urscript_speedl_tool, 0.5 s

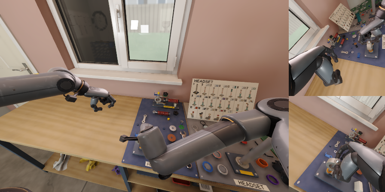R -14 465 275, -19 98 5, 16 -1 99, 7, tips 16 29 107, 25 61 109, 6 45 63, -14 43 57. L -200 339 366, 1 100 0, -79 1 -62, 13, tips 17 -25 108, 26 -67 109, 6 -44 75, -13 -40 67. Base. Camera 571, 0 58 81, 100 0 0

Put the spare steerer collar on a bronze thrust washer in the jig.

speedl(in_tool([-0.010, -0.001, 0.050, 0.00, 0.00, 0.00]), a=5) # right
rq_move(255) # right
set_thumb([0.000, 0.000, 0.000]) # right
set_index([0.000, 0.000, 0.000]) # right
set_middle([0.000, 0.000, 0.000]) # right
set_ring([0.000, 0.000, 0.000]) # right
speedl(in_tool([0.000, 0.000, 0.000, 0.00, 0.00, 0.00]), a=5) # left
rq_move(219) # left
set_thumb([0.000, 0.000, 0.000]) # left
set_index([0.000, 0.000, 0.000]) # left
set_middle([0.000, 0.000, 0.000]) # left
set_ring([0.000, 0.000, 0.000]) # left
set_base([0.000, 0.000, 0.000])
